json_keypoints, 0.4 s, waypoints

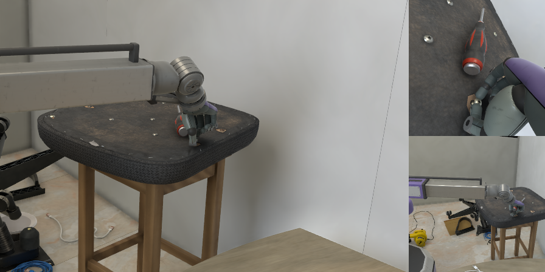R 559 731 201, 17 2 -99, -12 99 0, 0, tips 18 36 103, 19 59 104, 6 36 85, -8 31 77, -18 32 69. Camera 964 -713 783, -24 90 -35, 96 28 7
{"arm": {"points": [538.8, 728.6, 319.3, 559.9, 721.3, 201.0, 557.5, 741.1, 201.0], "thumb": [17.8, 35.7, 103.1], "index": [19.0, 59.0, 103.7], "middle": [6.2, 35.5, 85.3], "ring": [-8.5, 31.1, 76.7], "little": [-17.8, 32.0, 68.8]}}

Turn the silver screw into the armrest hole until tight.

{"arm": {"points": [552.7, 731.3, 319.6, 551.5, 720.2, 199.7, 562.1, 737.2, 199.7], "thumb": [17.8, 38.8, 102.1], "index": [19.7, 54.8, 102.0], "middle": [6.3, 33.9, 79.6], "ring": [-8.4, 29.6, 71.4], "little": [-16.6, 31.2, 64.6]}}
